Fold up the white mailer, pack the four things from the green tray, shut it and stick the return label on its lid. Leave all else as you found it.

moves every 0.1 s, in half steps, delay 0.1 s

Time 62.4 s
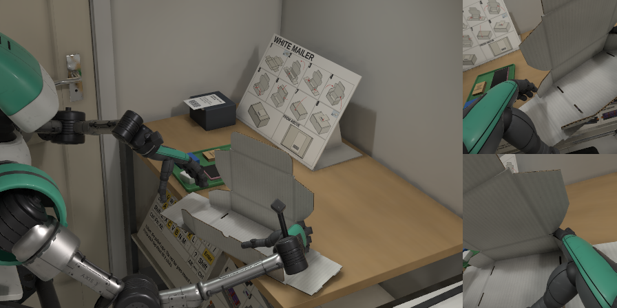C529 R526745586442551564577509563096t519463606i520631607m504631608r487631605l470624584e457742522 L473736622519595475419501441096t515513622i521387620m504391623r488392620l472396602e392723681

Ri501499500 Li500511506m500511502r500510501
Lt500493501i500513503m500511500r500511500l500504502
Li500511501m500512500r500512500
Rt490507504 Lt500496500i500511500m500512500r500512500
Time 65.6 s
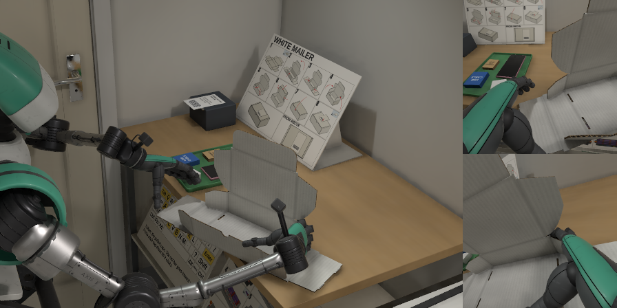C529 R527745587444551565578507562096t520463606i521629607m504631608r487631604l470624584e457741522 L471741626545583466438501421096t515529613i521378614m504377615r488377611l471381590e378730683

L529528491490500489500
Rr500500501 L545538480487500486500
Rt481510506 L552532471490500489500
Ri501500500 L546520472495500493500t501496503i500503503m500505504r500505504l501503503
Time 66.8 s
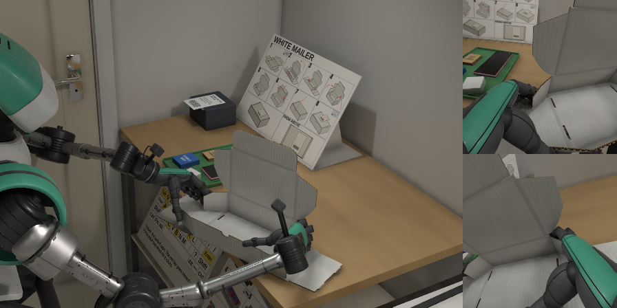C529 R527745587443551565578507562096t520463606i522629606m504631608r488631604l470624584e457741522 L481746620552575460438501421096t515512623i521391623m504404625r488405621l472402606e382736677

Lt500495501i500498498m500501500r500507500l500502501
L504504499t500493502i500510504m500503500r500495500
Rr500499500 L506504499t501476503i500519505m500508500
L506504499500500502500t502459500i500524505m500512500
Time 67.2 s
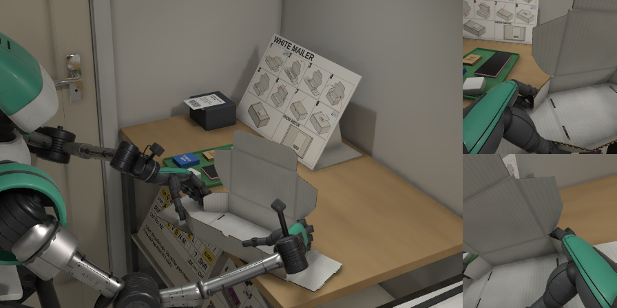C529 R527745587444551565578507562096t520463606i521631607m504631608r487631604l470624584e457741522 L482745620552575460438501421080t515500626i520402626m504409625r488406622l472404607e383736677

Ri500499500 Lt502464498
L506506499t502473496i500516499m500511498r500503500l501503501
Ri500499500 Lt502480490i500527491m501525496r500509500l501508503
L506504499t501487492i500519493m501517498r500514500l501513502
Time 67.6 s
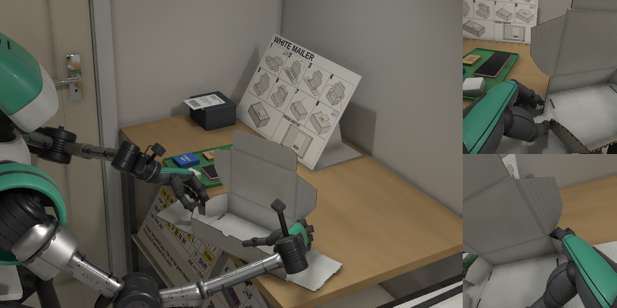C529 R527745587444551565578507562096t520463606i521630607m504631608r487630604l470624584e457741522 L482746620551576460438500421017t516461623i520430627m504426624r488408622l472407608e384736677

Rr500501500 Lt501491494i500512495m500508500r500517500l500515501
L506504499500500502500t498526507i501487503m499493503r500514500l500513500
Lt498528507i501482503m499491502r500507500l500505500
Lt499523505i502480503m500493501l500501500
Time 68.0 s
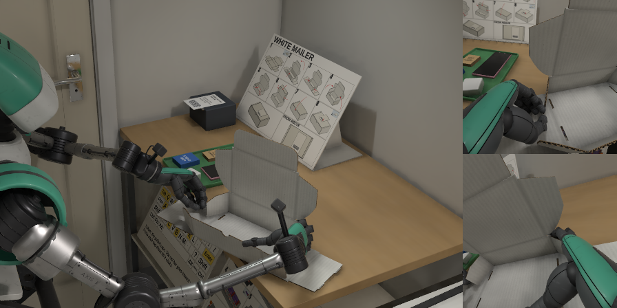C529 R527745587444551565578507562096t520463606i520630606m504631608r487631604l470624584e457741522 L483746619551576460438500421018t516466622i520435624m504431625r488425622l473423609e384736676

Ri501498502 L504506501i501485501
Ri501498502r500499501 Lt500502500
hold
R502504502500500500500i502498502 L502504502i500501500
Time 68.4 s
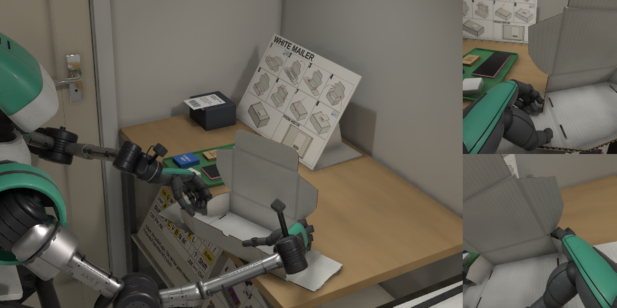C529 R527745587444551565578507562096t520463606i520631606m504631608r487631605l470624584e457741522 L483746619551576460438500421043t515480624i521418625m504426625r488426622l473423609e384736676

Rt480509505 Li500503500
Ri501497502 Li500505500
Rt488507503 Li500505500
Li500505500
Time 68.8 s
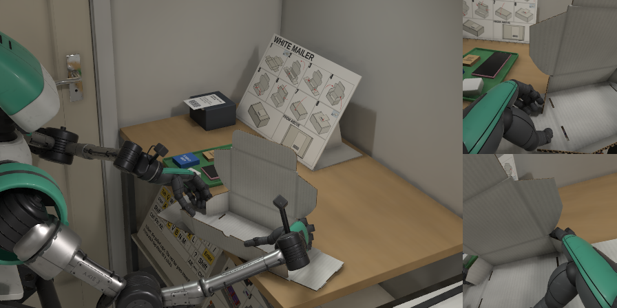C529 R527744587443551564578510562096t513465608i522629608m504631608r487631605l470624584e458741522 L483746620551576460438500421042t515480624i521420625m504426625r488426622l473423609e384736676

R498518502505500495500 Li500505500
R497526505509498490500t489507503i500499500 L500504498i500505500
R495530507509498490500t489507503 Li500504500
R497530507i500499500 Li500503500
